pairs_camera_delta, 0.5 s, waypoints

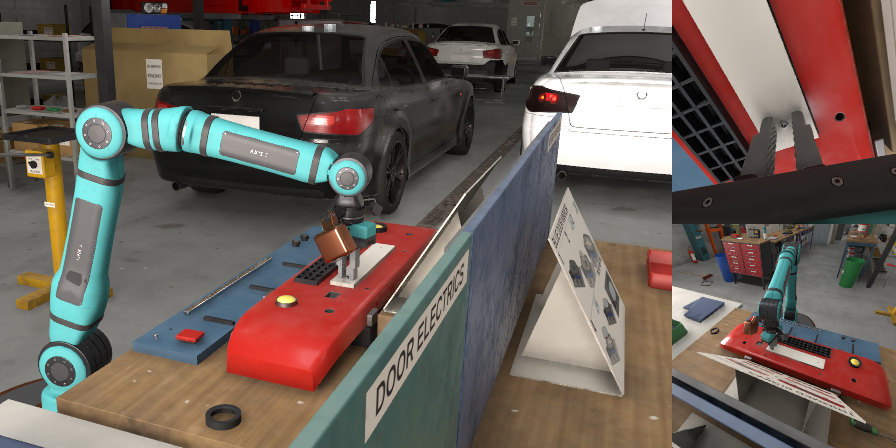R 26 109 1529, -2 96 28, 85 17 -50, 18. Camera 619, 2 -96 -28

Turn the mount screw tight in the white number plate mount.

position x=+0 y=+0 z=+0 rotation rx=+1.6 ry=-71.5 rz=-21.1
